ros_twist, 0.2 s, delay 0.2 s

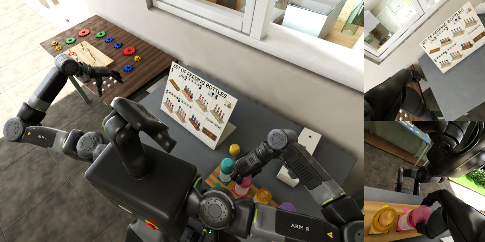R 210 -270 183, 0 -1 -100, -70 71 -1, 41, tips 15 18 124, 24 73 125, 6 76 125, -10 43 55, -22 42 51. L 329 433 294, 0 -1 -100, -94 34 0, 96, tips 15 12 123, 21 -106 124, 4 -106 125, -13 -107 122, -28 -104 102. Base. Camera -123 -254 974, 49 33 -81, 45 -89 -10

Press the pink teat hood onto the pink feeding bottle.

right_twist: {linear: {x: 0.003, y: -0.001, z: 0.000}, angular: {x: 0.00, y: 0.00, z: 0.00}}
right_gripper: {position: 0.026}
right_thumb: {thumb_x: 0.000, thumb_y: 0.000, thumb_z: 0.000}
right_index: {index_x: 0.000, index_y: 0.000, index_z: 0.000}
right_middle: {middle_x: 0.000, middle_y: 0.000, middle_z: 0.000}
right_ring: {ring_x: 0.000, ring_y: 0.000, ring_z: 0.000}
right_little: {little_x: 0.000, little_y: 0.000, little_z: 0.000}
left_twist: {linear: {x: 0.000, y: 0.000, z: 0.000}, angular: {x: 0.00, y: 0.00, z: 0.00}}
left_gripper: {position: 0.096}
left_thumb: {thumb_x: 0.000, thumb_y: 0.000, thumb_z: 0.000}
left_index: {index_x: 0.000, index_y: 0.000, index_z: 0.000}
left_middle: {middle_x: 0.000, middle_y: 0.000, middle_z: 0.000}
left_ring: {ring_x: 0.000, ring_y: 0.000, ring_z: 0.000}
left_little: {little_x: 0.000, little_y: 0.000, little_z: 0.000}
cmd_vel: {linear: {x: 0.000, y: 0.000}, angular: {z: 0.00}}
